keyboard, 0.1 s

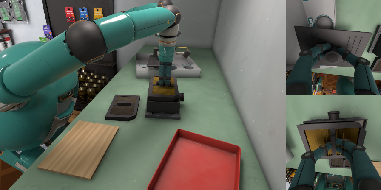R 85 296 667, 0 100 8, -8 8 -99, 6, tips 0 -12 145, 12 12 146, -12 11 146. L 104 283 955, 0 100 0, -8 0 -100, 23, tips 0 20 145, 12 -15 146, -12 -25 146. Base. Camera 402, 1 47 88, 100 -1 0

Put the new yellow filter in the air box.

R> d1 f3 x6 L> x15
